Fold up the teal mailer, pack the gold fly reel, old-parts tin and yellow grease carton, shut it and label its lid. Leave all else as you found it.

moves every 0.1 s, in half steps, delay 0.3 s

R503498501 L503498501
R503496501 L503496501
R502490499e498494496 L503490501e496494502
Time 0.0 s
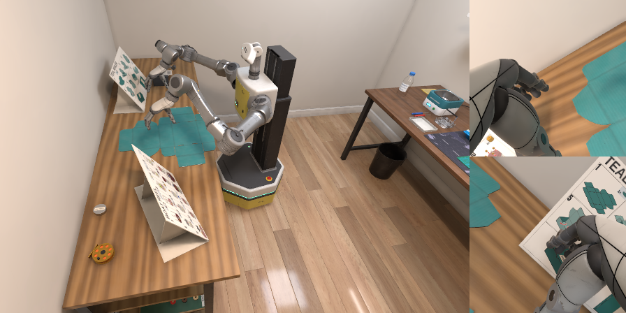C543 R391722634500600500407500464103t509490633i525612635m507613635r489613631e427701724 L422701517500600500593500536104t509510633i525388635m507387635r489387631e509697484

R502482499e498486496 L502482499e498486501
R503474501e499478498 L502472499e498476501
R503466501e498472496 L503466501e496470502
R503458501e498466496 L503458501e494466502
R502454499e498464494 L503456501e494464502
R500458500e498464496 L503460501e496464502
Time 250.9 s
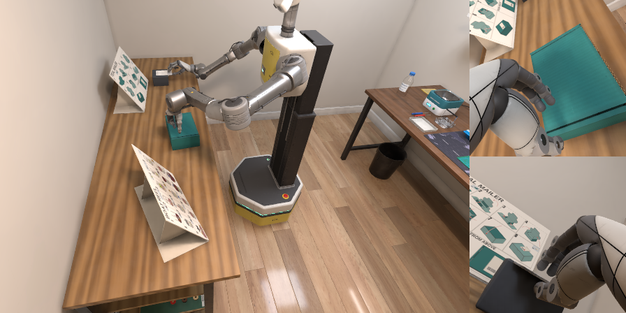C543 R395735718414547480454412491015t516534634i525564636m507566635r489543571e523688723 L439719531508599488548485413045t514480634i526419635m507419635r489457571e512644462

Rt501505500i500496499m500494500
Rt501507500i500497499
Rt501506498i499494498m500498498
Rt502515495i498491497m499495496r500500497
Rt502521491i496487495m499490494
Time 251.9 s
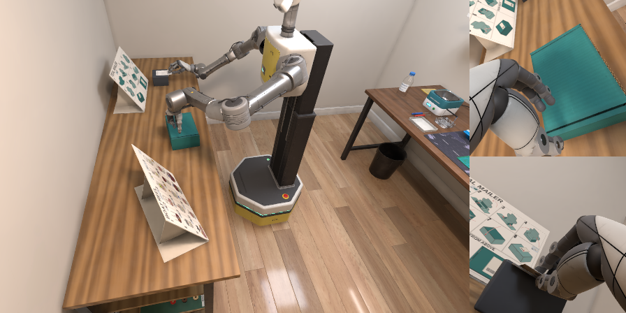C543 R395734719414546480454411491000t517543634i526556636m507557635r489543568e523688723 L439719531508599488548485413045t514480634i526419635m507419635r489457571e512644462

R519452503t502521491r500501497
R538434508t502521492i497490496r500501497
R540418507t501520492 L506496498500500500500
R530414505t501520492r500501498
R515444500t501520492
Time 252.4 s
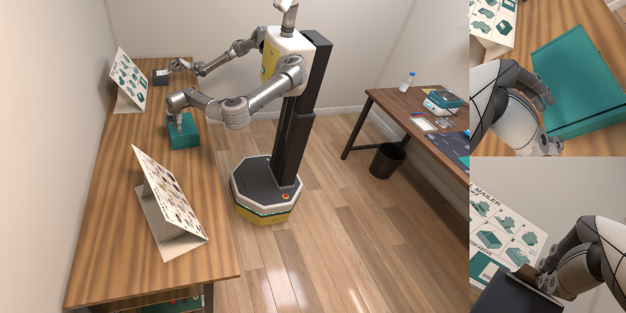C543 R396729719414547480454412491000t517543634i526554636m507555634r489544563e526684727 L439719531508599488548485413045t514480634i526419635m507419635r489457571e512644462

R506480498t501520492r500502499
Rt501520492 L500500500
Rt501520492
Rt501520492
Rt501520492 L504498498
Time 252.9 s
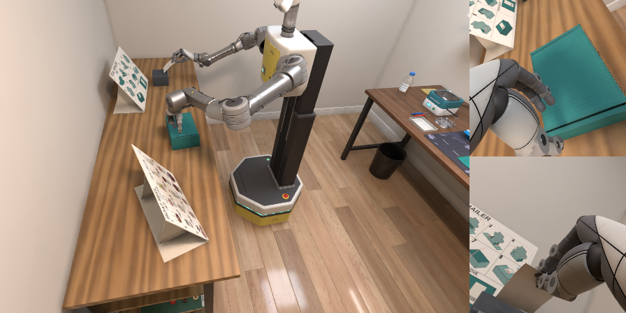C543 R402713720414547480454412491000t517543634i526553635m507555634r489546561e536675734 L439719531509599488548485414045t514480634i526419635m507419635r489457571e512644462

R504496498t501520492m499493496
R504496500t501520492
Rt501520492
Rt501520492
Rt501520492
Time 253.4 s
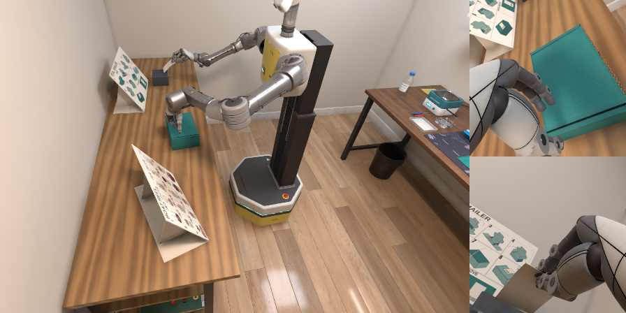C543 R402713720414547480454412491000t517543634i526553635m507555634r489547560e536675734 L439719531508599487548485413045t514480634i526419635m507419635r489457571e512643462

Rt501520492
R507496475t501520492e502502499
R514492435500498500500t501520492 L502498499
R521490406t501520492 L503498501
R525488394502498499500t500520492 L503498501
R525488394t500520492e524544479 L501498502
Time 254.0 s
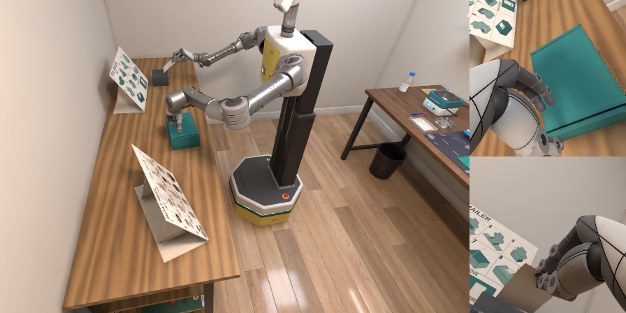C543 R403713718414547480454412491000t517543634i526553635m507555635r489547560e537675734 L439719531509599487548485413045t514480634i526419635m507419635r489457571e512644462

R525488394499496498500t500520492e505518491 L501498502
R523488395t500520492e487494501 L502500504e493496505
R523488395502496499500t500520492e474484505
R523488395502496499500t500520492e467484503 L501498502
R525488394t500520492e462492498 L501498502
